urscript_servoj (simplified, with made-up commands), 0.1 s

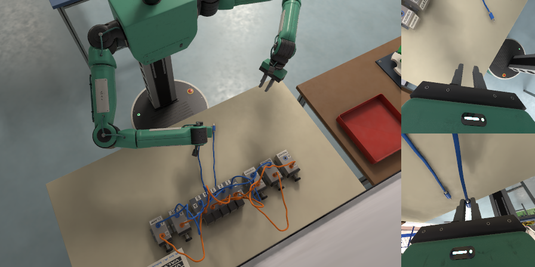R joints 68 25 -81 92 -77 86 94, 489 -12 69, -47 27 -84, -49 -87 -1, 13. L joints 78 79 -80 121 -81 69 -31, 487 330 182, 13 -38 -91, -94 -34 0, 24. Torso joints 652. Base. Camera 1056 -305 1389, -37 20 -91, 47 88 -1
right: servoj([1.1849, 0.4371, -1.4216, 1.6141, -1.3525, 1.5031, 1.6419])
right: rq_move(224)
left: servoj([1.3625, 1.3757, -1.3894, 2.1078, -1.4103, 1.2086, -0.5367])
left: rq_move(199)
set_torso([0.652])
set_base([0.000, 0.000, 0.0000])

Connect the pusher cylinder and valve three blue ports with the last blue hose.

right: servoj([1.2727, 0.4941, -1.4214, 1.6728, -1.3563, 1.6224, 1.5221])
right: rq_move(255)
left: servoj([1.3666, 1.3108, -1.3937, 2.1315, -1.4761, 1.2319, -0.4094])
